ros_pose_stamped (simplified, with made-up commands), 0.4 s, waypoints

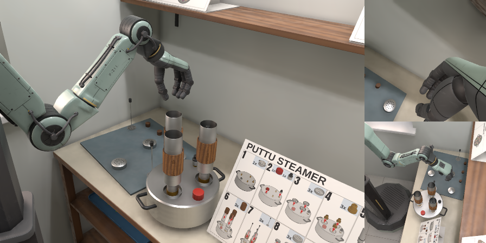R 251 -554 320, 0 -5 -100, 28 -96 4, 21, tips 19 36 148, 27 76 150, 5 76 150, -16 77 145. Base. Camera -640 -213 752, 80 -35 -49, -38 -92 3
pose: {position: {x: 0.2510, y: -0.5540, z: 0.3200}, orientation: {x: 0.990, y: 0.140, z: -0.003, w: 0.023}}
gripper: {position: 0.0214}
thumb: {thumb_x: 0.0194, thumb_y: 0.0357, thumb_z: 0.1485}
index: {index_x: 0.0272, index_y: 0.0762, index_z: 0.1497}
middle: {middle_x: 0.0053, middle_y: 0.0762, middle_z: 0.1497}
ring: {ring_x: -0.0158, ring_y: 0.0768, ring_z: 0.1451}
base: {forward: 0.0000, left: 0.0000, turn_left: 0.000}

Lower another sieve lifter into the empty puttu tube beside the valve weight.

pose: {position: {x: 0.3907, y: -0.5280, z: 0.2942}, orientation: {x: 0.962, y: 0.274, z: 0.000, w: 0.013}}
thumb: {thumb_x: 0.0191, thumb_y: 0.0355, thumb_z: 0.1485}
index: {index_x: 0.0277, index_y: 0.0768, index_z: 0.1502}
middle: {middle_x: 0.0053, middle_y: 0.0767, middle_z: 0.1499}
base: {forward: 0.0000, left: 0.0001, turn_left: 0.000}
